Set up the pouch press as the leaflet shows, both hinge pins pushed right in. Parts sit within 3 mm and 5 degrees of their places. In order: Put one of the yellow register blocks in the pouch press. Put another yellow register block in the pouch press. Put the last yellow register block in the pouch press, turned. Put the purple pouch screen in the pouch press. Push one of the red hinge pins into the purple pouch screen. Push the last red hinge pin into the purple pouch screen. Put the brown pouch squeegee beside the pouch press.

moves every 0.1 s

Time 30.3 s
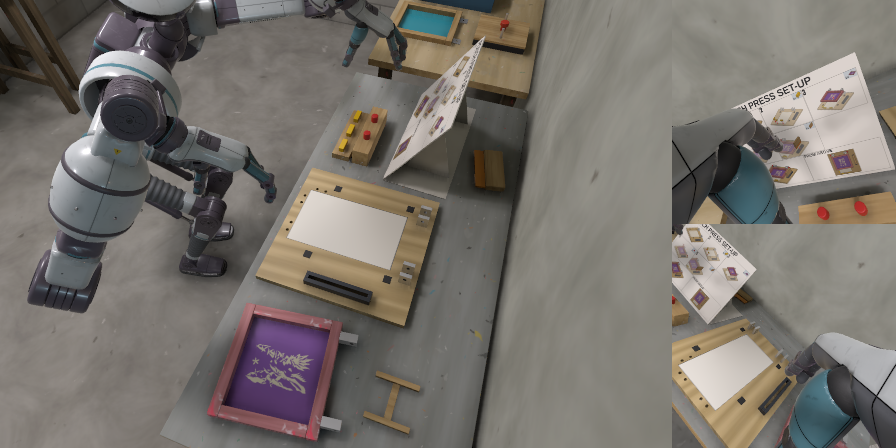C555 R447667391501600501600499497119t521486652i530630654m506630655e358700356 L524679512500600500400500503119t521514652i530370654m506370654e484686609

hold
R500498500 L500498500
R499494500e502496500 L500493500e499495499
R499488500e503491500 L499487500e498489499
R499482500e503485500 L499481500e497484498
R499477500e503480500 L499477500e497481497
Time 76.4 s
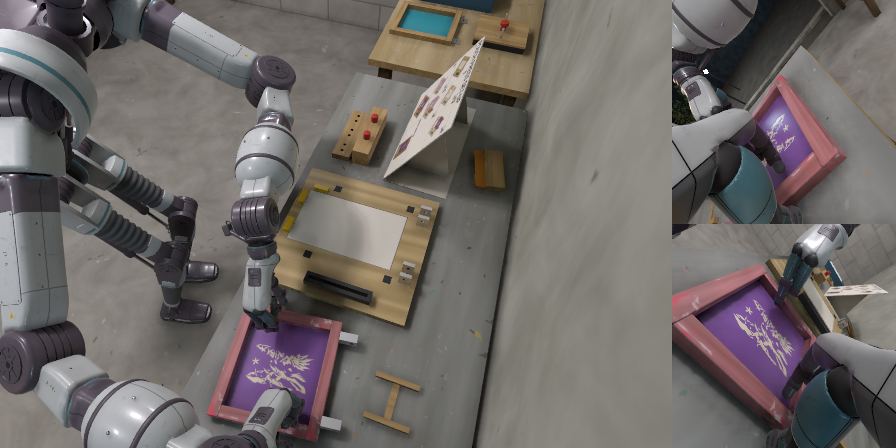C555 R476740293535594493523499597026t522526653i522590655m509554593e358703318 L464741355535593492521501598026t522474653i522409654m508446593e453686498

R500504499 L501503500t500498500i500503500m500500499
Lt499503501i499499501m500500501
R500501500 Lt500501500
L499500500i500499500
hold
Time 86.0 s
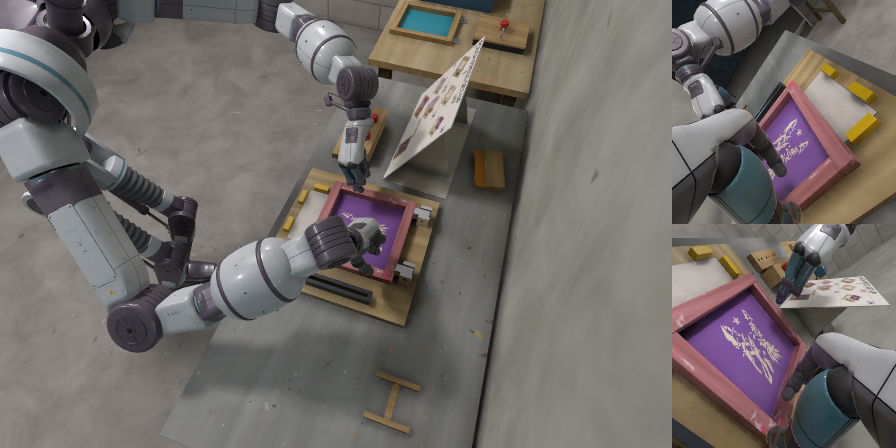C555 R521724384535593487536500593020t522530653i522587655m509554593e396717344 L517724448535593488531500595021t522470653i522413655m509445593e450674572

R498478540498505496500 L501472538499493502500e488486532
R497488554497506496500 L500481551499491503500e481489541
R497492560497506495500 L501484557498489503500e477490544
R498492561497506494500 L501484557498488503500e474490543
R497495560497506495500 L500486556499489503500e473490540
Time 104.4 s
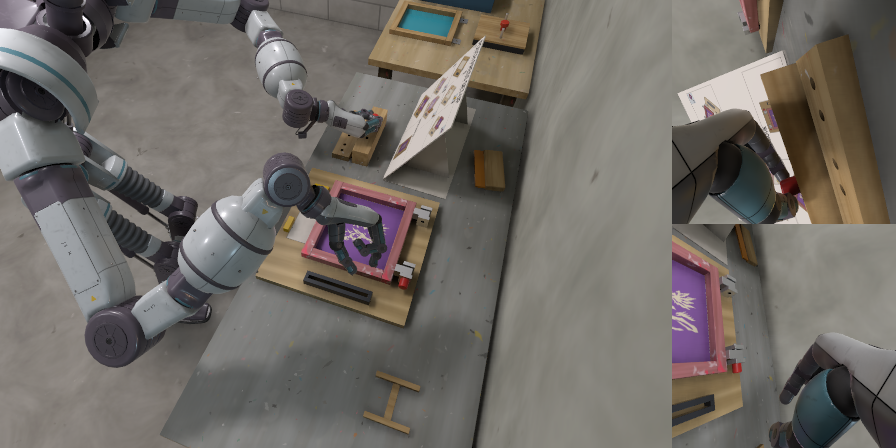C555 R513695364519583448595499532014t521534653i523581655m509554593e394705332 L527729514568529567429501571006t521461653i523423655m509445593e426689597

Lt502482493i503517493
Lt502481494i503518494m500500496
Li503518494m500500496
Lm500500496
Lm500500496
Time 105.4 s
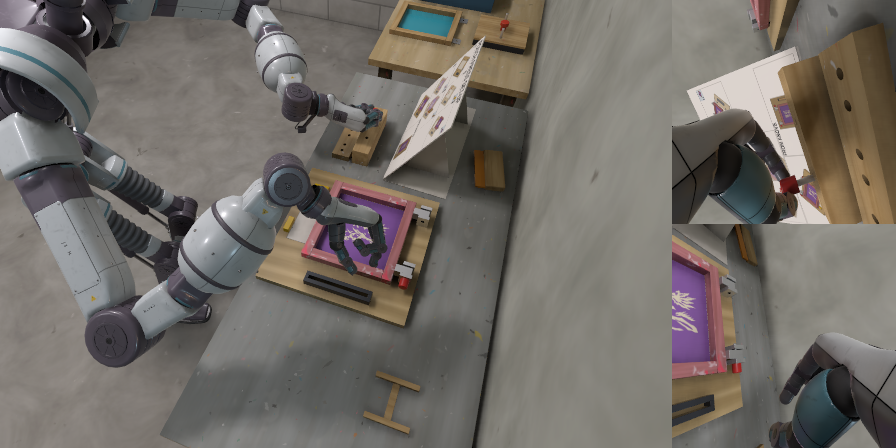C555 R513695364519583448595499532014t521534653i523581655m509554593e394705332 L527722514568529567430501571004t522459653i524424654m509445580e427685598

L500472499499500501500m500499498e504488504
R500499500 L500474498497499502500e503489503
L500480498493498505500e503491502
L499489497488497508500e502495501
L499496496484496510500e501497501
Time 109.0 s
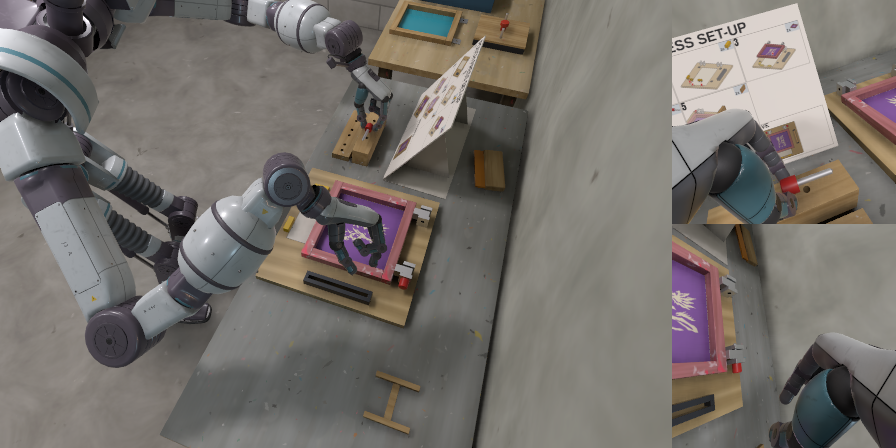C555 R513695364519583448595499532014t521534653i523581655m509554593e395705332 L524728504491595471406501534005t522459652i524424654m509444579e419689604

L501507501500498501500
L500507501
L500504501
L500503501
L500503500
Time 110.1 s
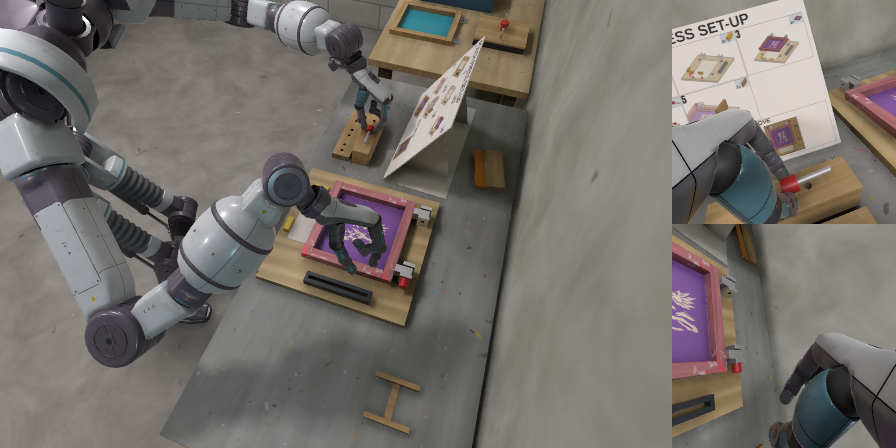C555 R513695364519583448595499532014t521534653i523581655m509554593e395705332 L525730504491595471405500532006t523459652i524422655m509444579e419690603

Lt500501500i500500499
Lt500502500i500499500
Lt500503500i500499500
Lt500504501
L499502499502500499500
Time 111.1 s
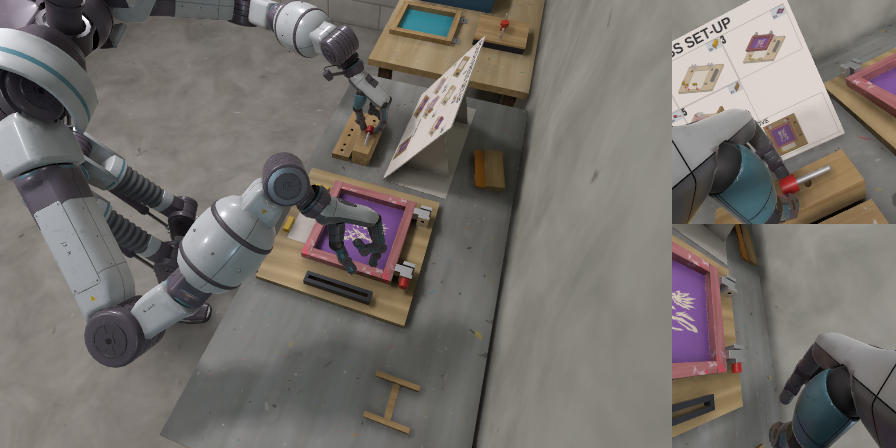C555 R513695364519583448595499532014t521534653i523581655m509554593e394705332 L525730503498600490405501532009t524462652i524420654m509444579e423688601

L498502496520501494500
L498503497520500494500
L499503497520500493500t499501500i500501500
L499504497520500494500t501498499
L499504497518500495500t501497499
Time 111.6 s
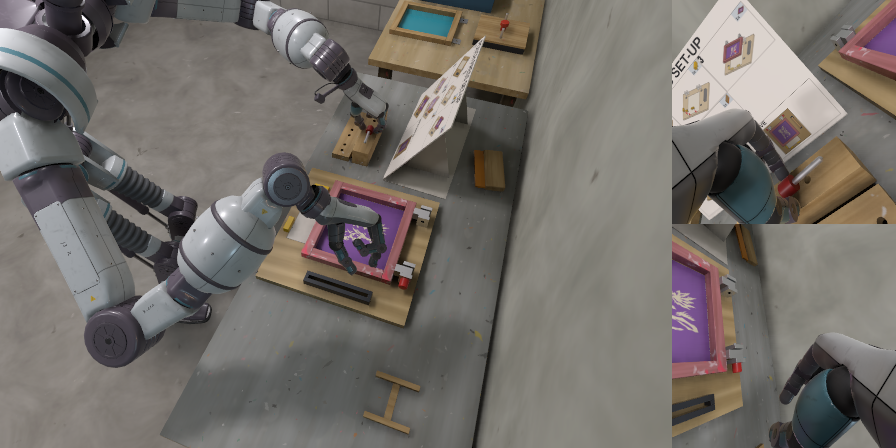C555 R512695364519583448595499532014t521534653i523581655m509554593e394705332 L524729503509597523406501533012t523465653i524421654m509444579e430686594

L499504498514500496500
L499503499510500497500
L500503501506500499500t500498500i499499500
Lt500498500
hold
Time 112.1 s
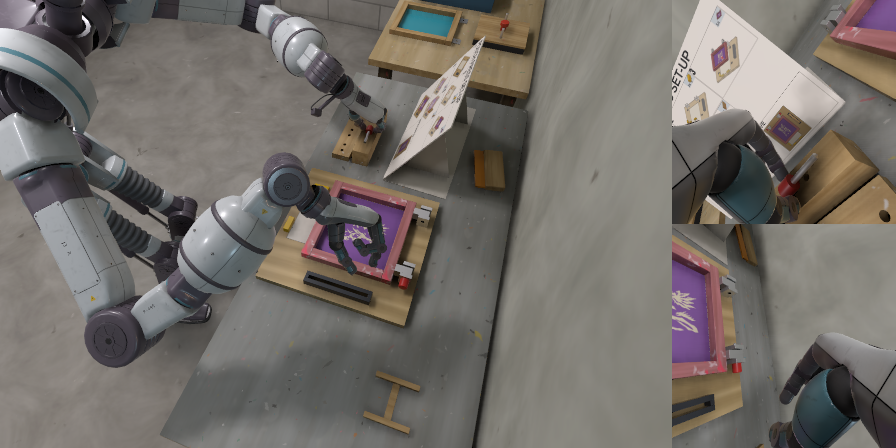C555 R513695364519583448595499532014t521534653i523581655m509554593e394705332 L524729502514592537406501533011t523464653i523421654m509444579e433686590

Lt500497500
Li500498501
hold
Lt498500500m500502514
Lt498501500i500502501
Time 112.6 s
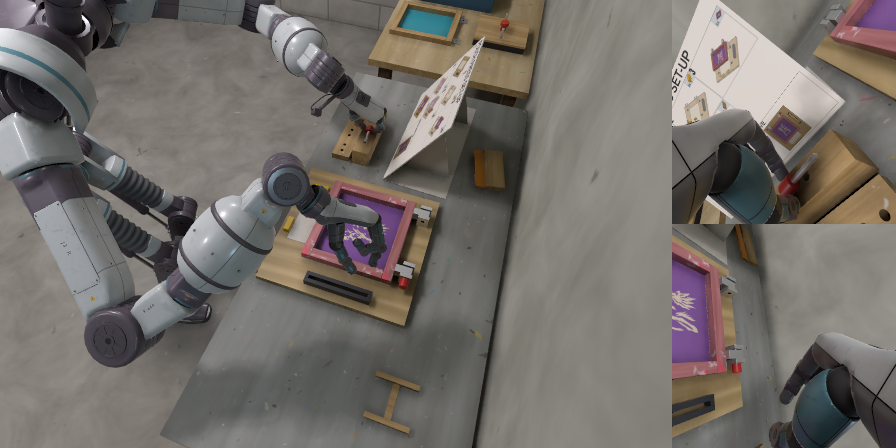C555 R512695364519583448595499532014t521534653i523581655m509554593e394705332 L524729502514592537406501533009t522463653i524421654m509446586e433686590

hold
Li500504500
Li501505500
Lt500497499i501504499
Lt501488497i502512496m500500497
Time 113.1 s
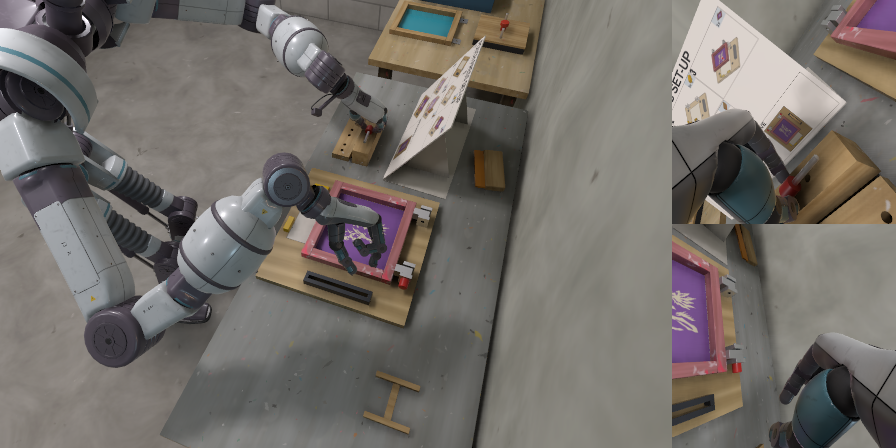C555 R513695364519583448595499532014t521534653i523581655m509554593e394705332 L525729502514592537406501533007t522463653i524424655m509446592e433686590

Lt502481495i503519493m500501496
Lt502480494i503520493m500500496
Lm500500496
Lm500500496
Lm500500496
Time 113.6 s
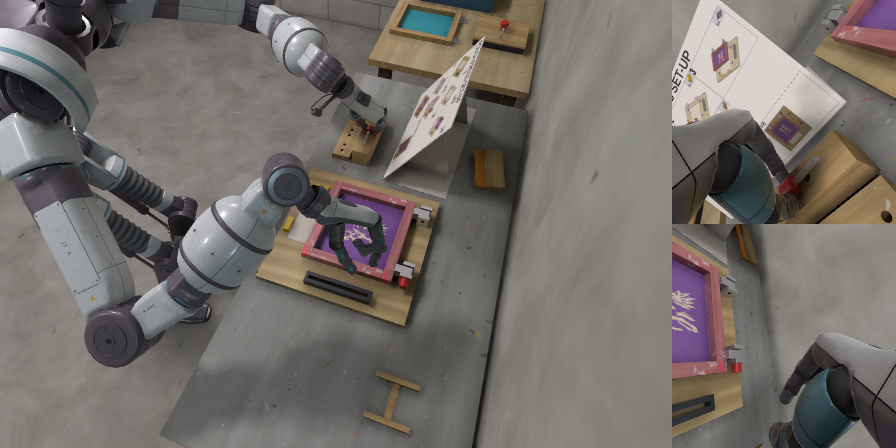C555 R513695364519583448595499532014t521534653i523581655m509554593e394705332 L525729502514592537406501533004t521460652i524425655m509446585e433686590

L499501500m500500496
L500492501499499501500e503494502
L500480499497498502500m500500496e506490500
L499472487498498501500t502484495i503518494e512490492
L496473471t502490497i502512496m500499497e518493480
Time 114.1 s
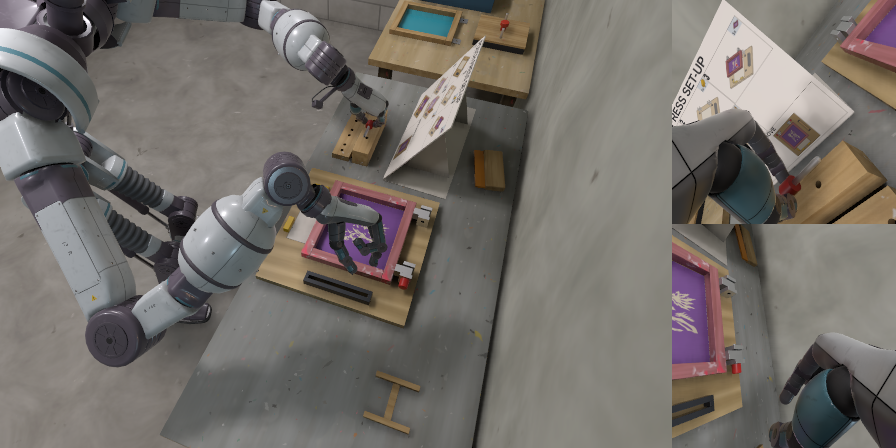C555 R513695364519583448595499532014t521534653i523581655m509554593e395705332 L524721500512593535405501531004t521461652i524426655m509446580e435683590

L493484455501501500500t502492498i502509497e522499468
L493493447502501500500t501493499i501508498m500498499e524503460
L492500442502501500500t501491498i501509497e524506454
L493501442502501500500t501492498i501508498e522505452
L494499441502502499500e520503451
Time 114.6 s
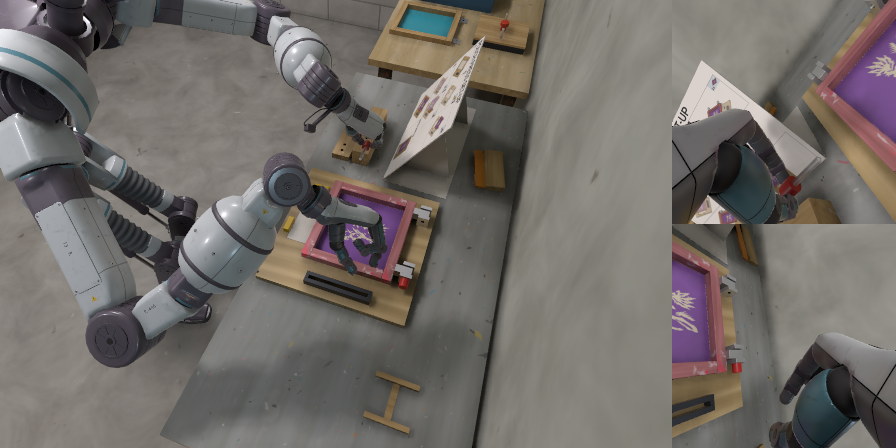C555 R513695364519583448595499532014t521534653i523581655m509554593e395705332 L521718472513592537406500533006t521462653i524425655m509444578e447684570

L497500442502502499500e519501450
L510502447502502499500e518500451
L527503455e516495453
L543505470501501499500t502490498i502511497e513492461
L552505483t502487497i502513496e510490470
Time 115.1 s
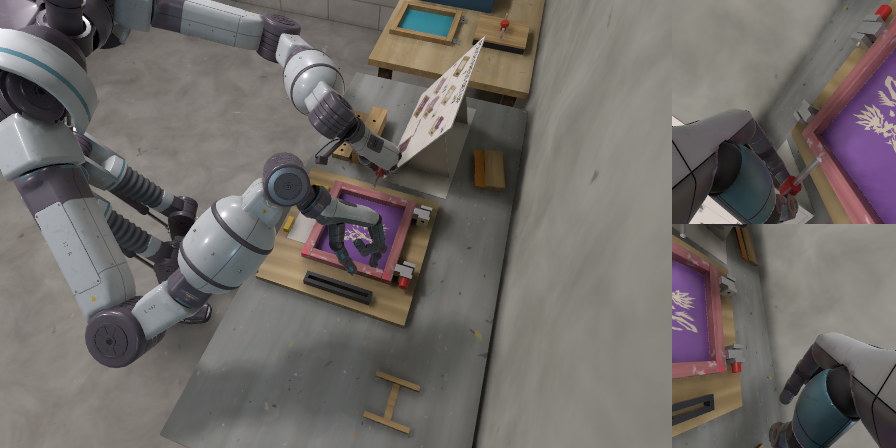C555 R513695364519583448595499532014t521534653i523581655m509554593e395705332 L532720450514591540406500535006t521461653i524426655m509444578e455683546

L557506492500502499500t502485496i502514495e509490475
L559505494t502483495i502516494e508489474
L559505495t503481494i503518493e508488471
L556508496t503480494i503519493e507489469
L545516497
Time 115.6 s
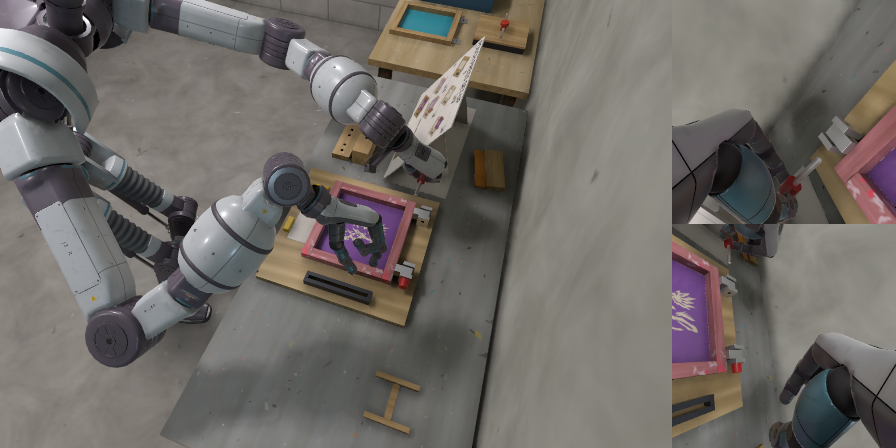C555 R513695364519583448595499532014t521534653i523581655m509554593e395705332 L560723447514590540407499536005t521461653i524426654m509444579e460676530

L532525498500501498500
L517530499
L506528500
L500520501
L500510501t503483495i503516495
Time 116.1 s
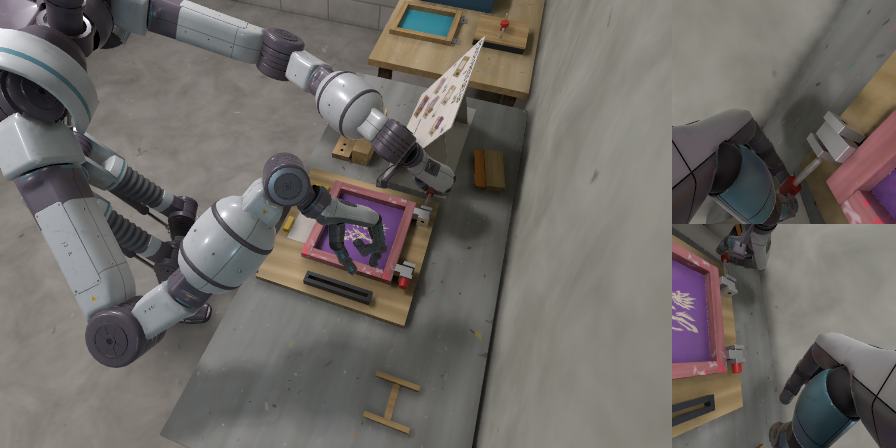C555 R513695364519583448595499532014t521534653i523581655m509554593e395705332 L566735447516590540407500536006t521461653i524426654m509444579e459680522

Lt502490497i502510497
Lt502492498i501507498
hold
hold
L500499499499496499500
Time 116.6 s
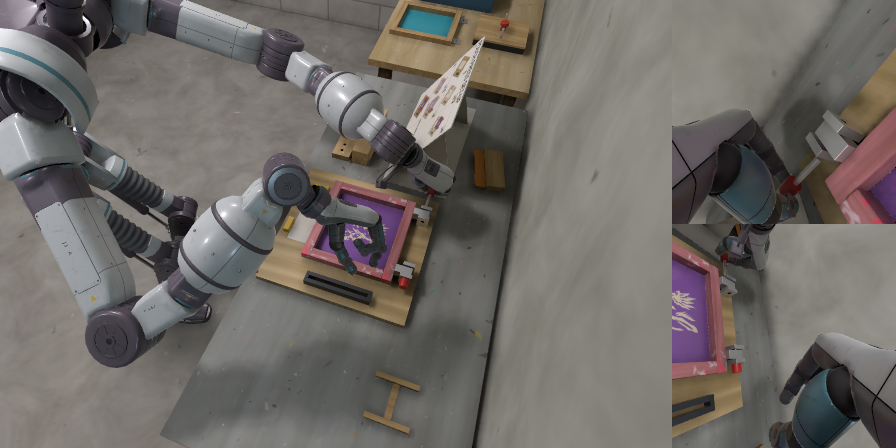C555 R513695364519583448595499532014t521534653i523581655m509554593e395705332 L566736447516590540407500536006t522461653i524425655m509444579e459680522

L501497498498493499500
L500497496
L499499495499498500500
L497500494
L497500494
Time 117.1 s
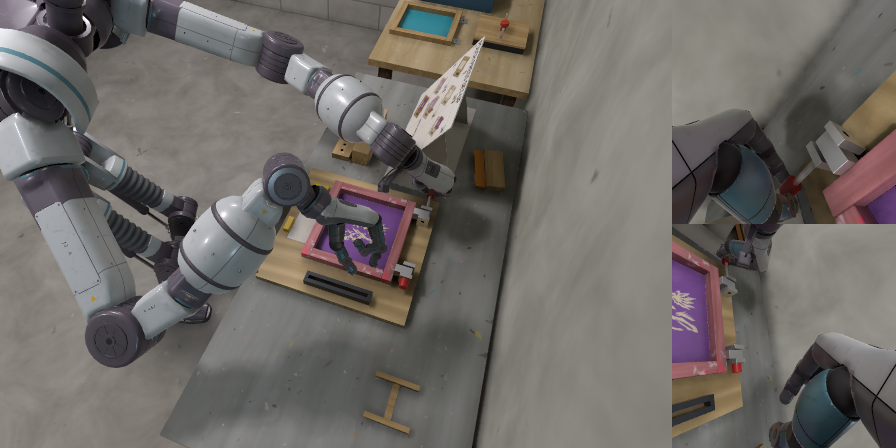C555 R513695364519583448595499532014t521534653i523581655m509554593e395705332 L566735444514591539405502531006t522461653i524425655m509444579e459680520

L497500493
L497501492
L497500492e502496494
L497500492
L497499491
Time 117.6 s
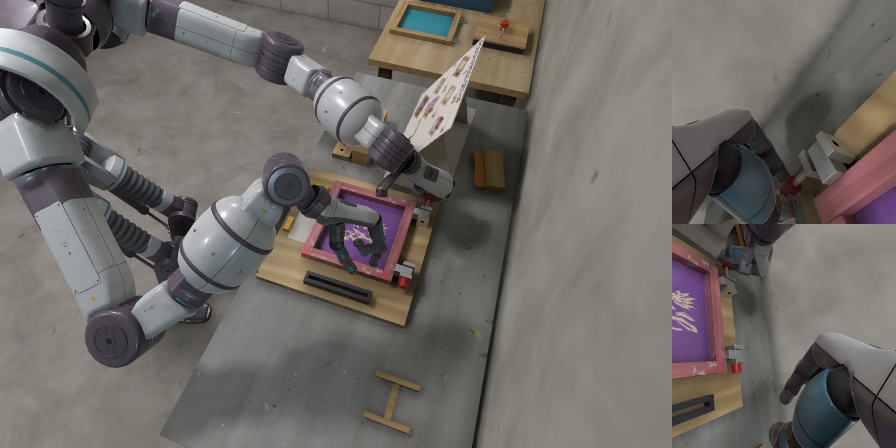C555 R513695364519583448595499532014t521534653i523581655m509554593e395705332 L564735440514591539405502531006t522461653i524425655m509444579e459679517

L496501489
L497500489501500501500
L497500489501500503500
L498500489503500507500e503485479
L499500490504499510500e505475471
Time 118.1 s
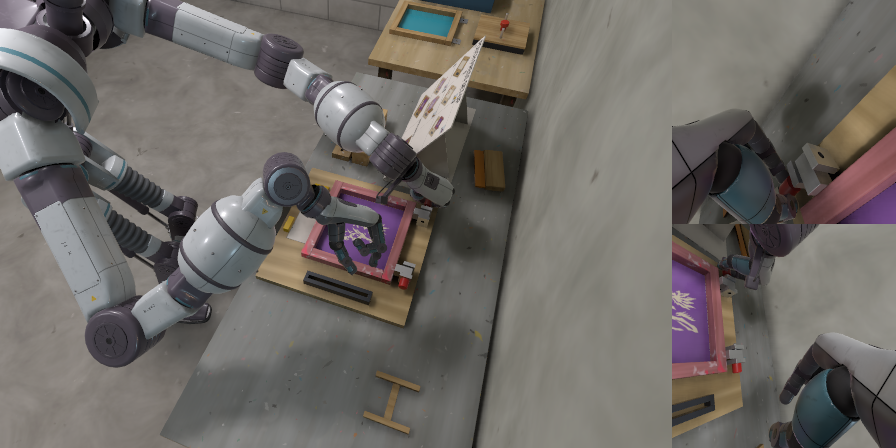C555 R513695364519583448595499532014t521534653i523581655m509554593e395705332 L562735435508590542405495530006t522461653i524425655m509444579e459677511

L500499490504499511500t502490497i501509497e505471467
L500500491503499511500t502488497i502511497e502475468
L500500495502500508500t502486496i502513496e501482477
L500499497501500504500t503484495i503515495e501488487
Lt504482495i503517494
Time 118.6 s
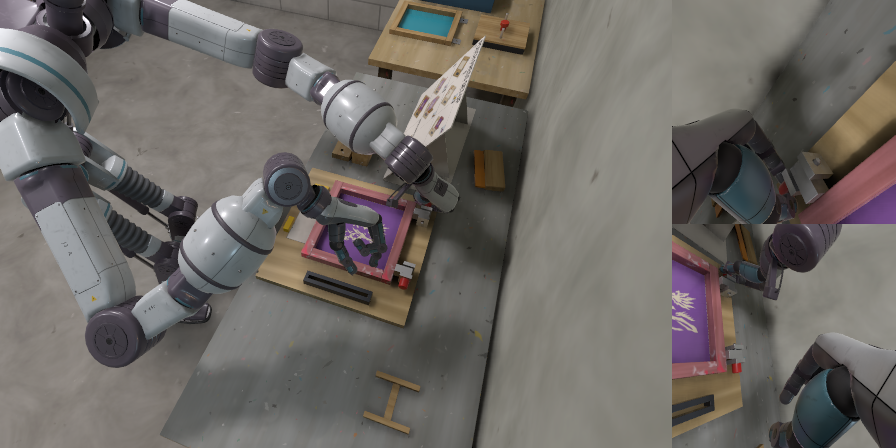C555 R513695364519583448595499532014t521534653i523581655m509554593e395705332 L562735433496589546406481529005t521461653i524425655m509444579e460666498

L499500499500500500500t504481494i503519493
Lt504481494
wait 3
Lt502490497i501510497
Lt499500500i500501500
Lt500501500i500499500
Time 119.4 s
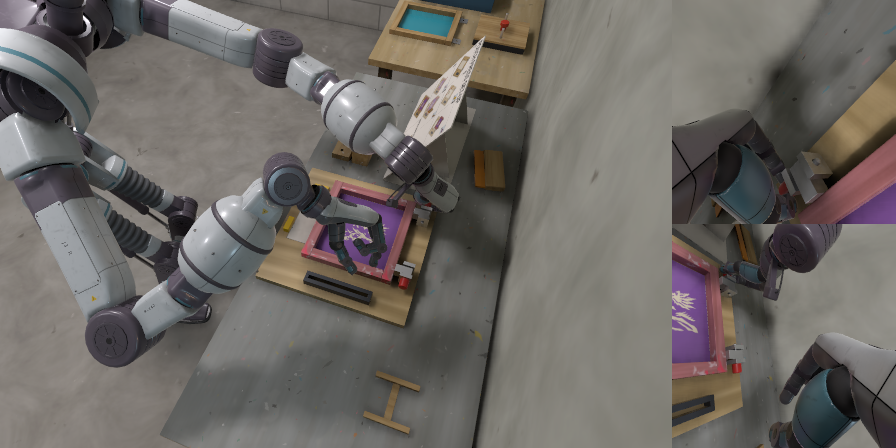C555 R513695364519583448595499532014t521534653i523581655m509554593e395705332 L562735433496589546406481529006t520461653i524425655m509444579e460666497

hold
Lt501500500i500500499
Lt501501500i500499500
Lt501504500i500496500
Lt501504500
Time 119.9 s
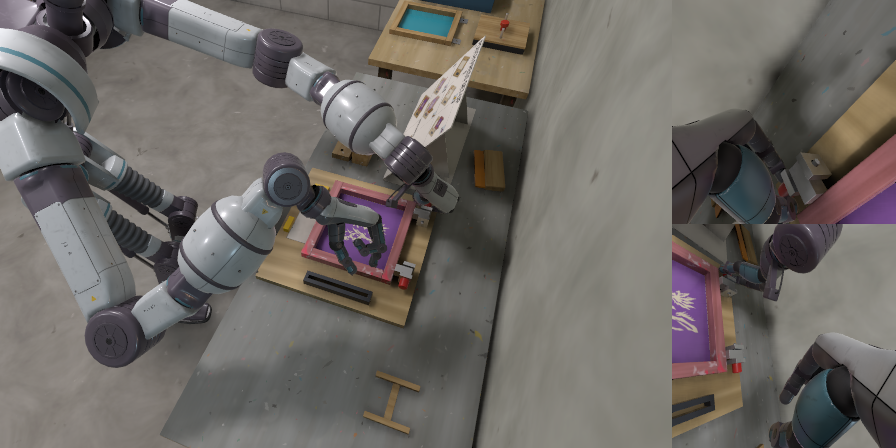C555 R513695364519583448595499532014t521534653i523581655m509554593e395705332 L562735432496589546406481529010t520464653i524422655m509444579e460666497

Lt500502500i499497500m500501502
Lt500502500
L500495498t500502500
L501486493
L502477489m500500502e502479490
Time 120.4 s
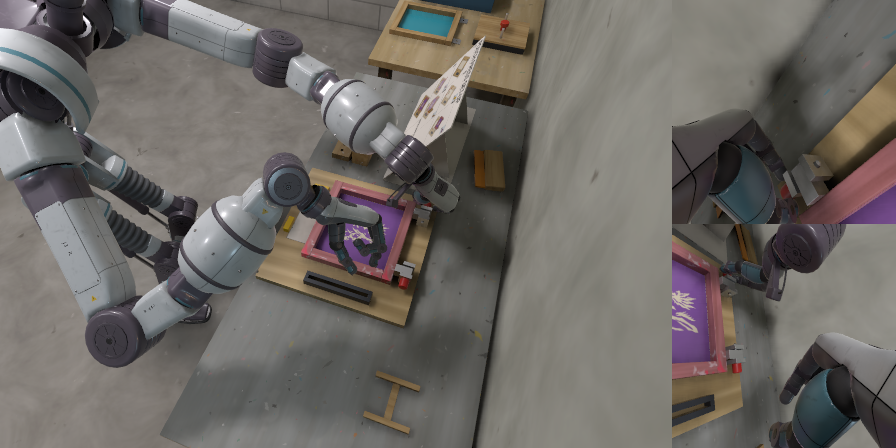C555 R513695364519583448595499532014t521534653i523581655m509554593e395705332 L562733432496589546406481529013t521466652i523419655m509445580e460665497

L502472487t500500501e503475488
L502468488i500499500m500501509e502477490
L500465490e502481493
L501463494t501500500m499499505
L500466497m499500503
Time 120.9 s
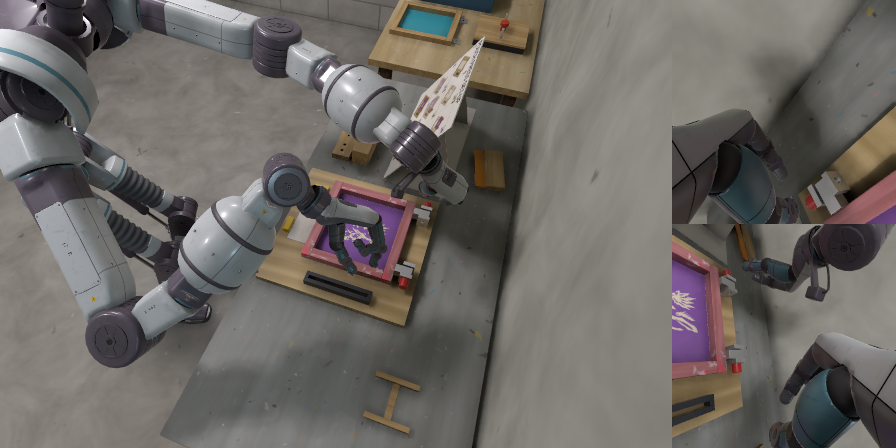C555 R513695364519583448595499532014t521534653i523581655m509554593e395705332 L563717426496589546406481529013t521466653i523418655m509446589e462654493

L500476499m500500503
L500485500
L500494500m500500502
hold
hold
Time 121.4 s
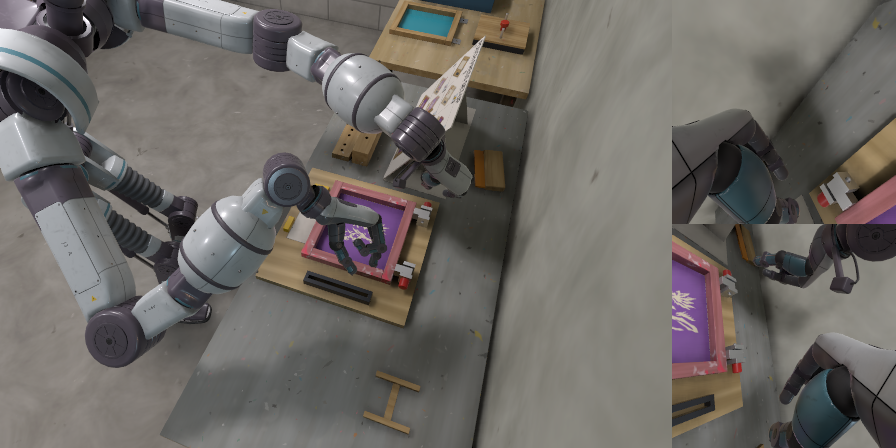C555 R513695364519583448595499532014t521534653i523581655m509554593e395705332 L563710426496589546406481529013t521466653i523418655m508446593e462651493

hold
R497501502501499500500 L500484500t500503500i499497500
R493502505501498500500 L499467501t500505500i499495500e503481505
R489503507501497501500 L496452502498500500500e506468514
R486504509502497501500 L490451505497501501500t500503500e507468524
